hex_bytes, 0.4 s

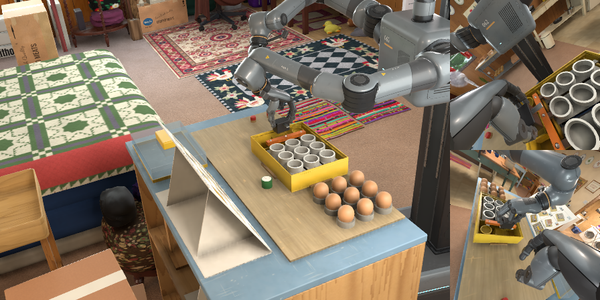R 66 742 1682, 0 100 0, -29 0 -96, 9, tips 17 29 123, 25 64 125, 6 44 75, -13 40 66. L 120 801 1505, 1 100 1, -89 1 -45, 44, tips 17 -15 124, 26 -76 125, 6 -76 124, -14 -43 56. Base. Camera 1704, -4 51 86, 100 9 0

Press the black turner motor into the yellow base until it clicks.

800800800800800800E6C80080080080080080080080080080080080079E7CD8E98098138ABB14800800800800800800800800800800800800800800800
